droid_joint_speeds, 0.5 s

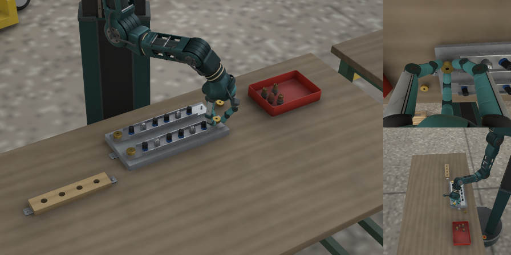R joints -51 1 101 22 -69 145, 277 305 47, 0 0 -100, -11 -99 0, 22, tips 0 -19 152, 17 10 153, -16 10 152. Torso joints 813. Base. Camera 1784 60 1229, -77 9 -63, 8 100 4

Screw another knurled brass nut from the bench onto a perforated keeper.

[0.14, 0.36, -0.46, 0.53, -1.11, -1.76, 0.82, 0.000, -0.004, 0.001, 0.002, 0.001, 0.000, -0.001, 0.001, 0.001, 0.000, 0.000, 0.000, 0.000]
